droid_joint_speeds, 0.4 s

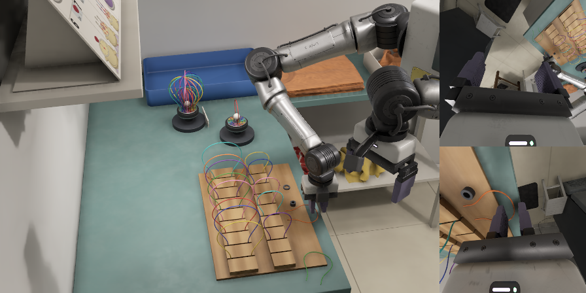R joints 72 36 -114 115 -121 67 30, 375 -140 857, 0 -1 -100, -85 52 -1, 22. L joints 117 28 -104 67 112 -99 38, 620 213 1328, 0 0 -100, 0 -100 0, 94. Torso joints 428. Base. Camera 1278 666 1976, -46 -65 -60, -80 59 -3

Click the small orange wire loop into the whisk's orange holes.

[-0.06, -0.02, -0.01, -0.07, -0.04, -0.04, -0.02, 0.76, 0.00, 0.00, 0.00, 0.00, 0.00, 0.00, 0.00, 0.00, 0.000, 0.000, 0.000, 0.000]
